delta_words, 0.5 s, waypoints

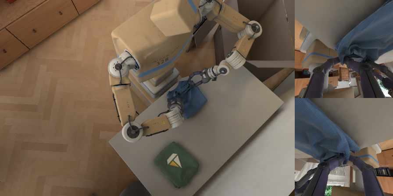R 155 1158 332, 12 76 64, -99 8 9, 0, tips 0 -3 146, 0 13 147. L 249 1152 436, -65 76 -6, -1 -8 -100, 0, tips 0 3 145, 0 -14 145. Base. Camera 1941, -1 96 28, 100 2 0

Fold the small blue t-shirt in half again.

R left 6 down 18 away 8 tipnear 10 tipright 10t500523486i500466482 L left 9 down 24 away 6 tipnear 11 cw 1 tipright 9t500480488i500530484 B500500500
